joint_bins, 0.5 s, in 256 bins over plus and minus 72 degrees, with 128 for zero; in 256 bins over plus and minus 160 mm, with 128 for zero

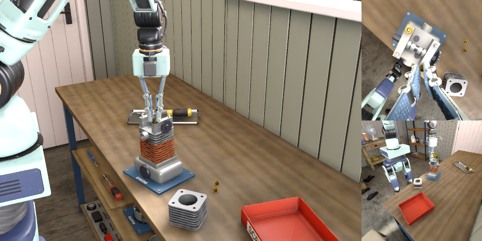R joints 16 36 53 116 -40 47 -6, 414 189 228, 0 0 -100, 91 -41 0, 9. Torso joints 453. Base. Camera 97 -823 680, 33 85 -41, 93 -38 -3

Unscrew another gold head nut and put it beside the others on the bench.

142 142 149 128 108 140 40 0 128 128 128 128
